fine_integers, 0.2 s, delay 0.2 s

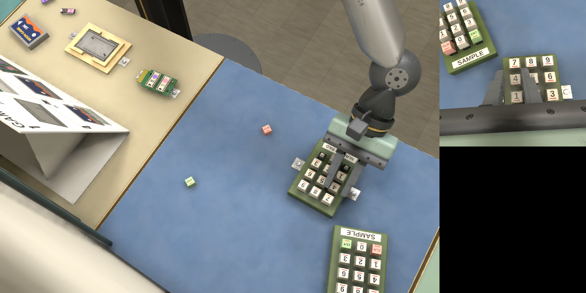R 640 -376 55, 1 -66 -75, -100 -1 -1, 23. Base. Camera 673 -671 822, -31 29 -90, 83 54 -11
64004,-37599,5520,18133,-18010,6856,2334,0,0,0

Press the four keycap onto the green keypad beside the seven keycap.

63660,-36210,6689,18085,-18046,6718,1654,-16,1,3
